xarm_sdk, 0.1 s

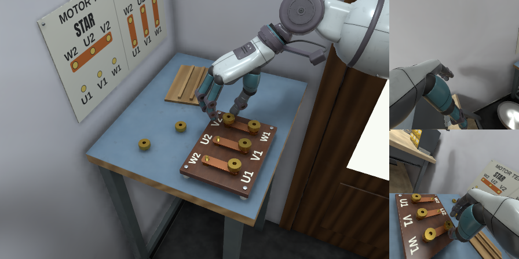R 714 -411 67, 16 13 -98, 75 63 21, 32, tips 19 31 154, 34 83 154, 9 84 155. L 827 152 328, 0 0 -100, -100 0 0, 119, tips 21 13 152, 30 -130 154, 6 -130 154. Base. Camera 518 105 570, 33 -62 -71, -90 -43 -4
right.set_servo_cartesian([714.4, -411.4, 67.4, 168.1, 0.0, 129.8])
right.set_gripper_position(232)
right.move_thumb(18.8, 30.9, 153.5)
right.move_index(33.5, 83.4, 154.0)
right.move_middle(8.8, 84.1, 154.6)
left.set_servo_cartesian([826.8, 151.8, 328.1, 179.9, 0.0, -90.0])
left.set_gripper_position(850)
left.move_thumb(21.4, 13.5, 151.9)
left.move_index(30.0, -129.6, 153.6)
left.move_middle(5.8, -130.1, 154.5)
base.move(0.0, 0.0, 0.0)

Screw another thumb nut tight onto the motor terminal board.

right.set_servo_cartesian([701.6, -391.4, 70.1, 167.9, 0.1, 129.7])
right.set_gripper_position(223)
right.move_thumb(22.0, 32.5, 153.4)
left.set_servo_cartesian([825.0, 151.3, 329.6, 180.0, 0.0, -90.0])
base.move(-0.1, 0.2, 0.0)
